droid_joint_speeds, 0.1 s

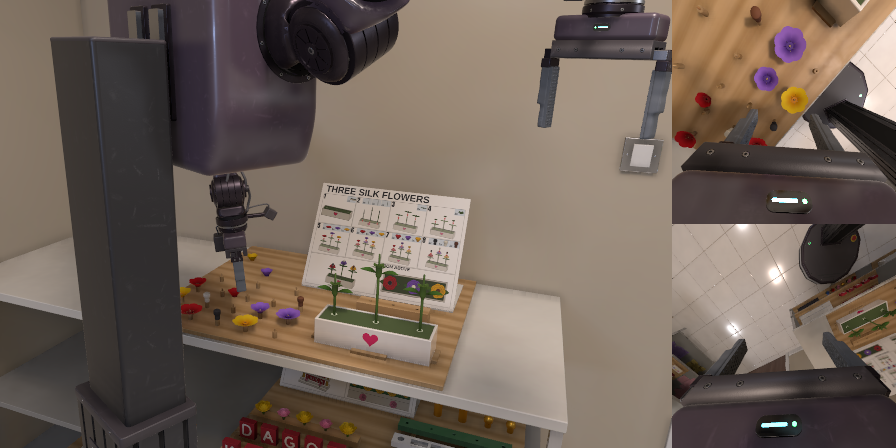R joints 27 138 -18 124 -76 43 111, 290 -438 558, 0 0 -100, 0 100 0, 110. L joints 59 74 -115 119 -35 -30 -93, 266 276 133, 8 -7 -99, -53 -85 1, 74. Torso joints 935. Base. Camera -395 -692 622, 68 68 -29, 71 -70 3

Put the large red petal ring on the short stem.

[0.00, 0.00, 0.00, 0.00, 0.00, 0.00, 0.00, 0.00, -0.28, 0.35, -0.16, -0.28, 0.51, 0.29, -0.46, 0.32, 0.000, 0.000, 0.000, 0.00]
